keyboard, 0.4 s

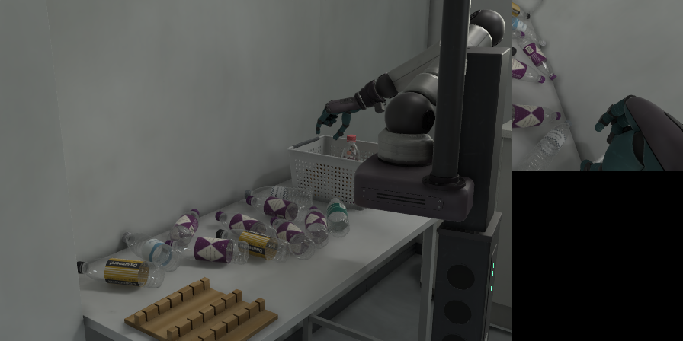R 216 444 1865, -35 90 24, -93 -35 -7, 27, tips 15 18 124, 15 76 125, 6 43 74, -10 40 66, -21 39 60. Base. Camera 1453, -1 29 96, 100 2 0

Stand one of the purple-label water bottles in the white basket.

> a50 f36 s67 k1 q7 l1
